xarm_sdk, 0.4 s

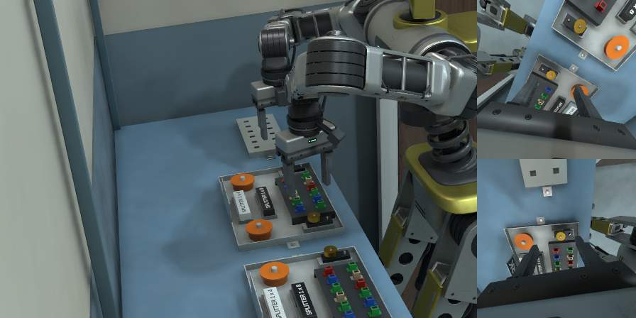R 297 -188 118, 0 0 -100, -99 -14 0, 70. L 297 78 119, 1 0 -100, 96 29 0, 70. Base. Camera 579 1427 897, -10 -88 -46, -98 16 -10
right.set_servo_cartesian([297.1, -188.4, 118.0, -179.8, 0.2, -82.2])
right.set_gripper_position(544)
left.set_servo_cartesian([296.9, 77.7, 119.4, 179.8, 0.4, 106.8])
left.set_gripper_position(538)
base.move(0.0, 0.0, 0.0)

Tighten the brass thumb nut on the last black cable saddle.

right.set_servo_cartesian([354.7, -268.0, 153.0, -180.1, 0.1, -82.3])
left.set_servo_cartesian([353.6, 159.2, 153.4, 179.9, 0.2, 133.9])
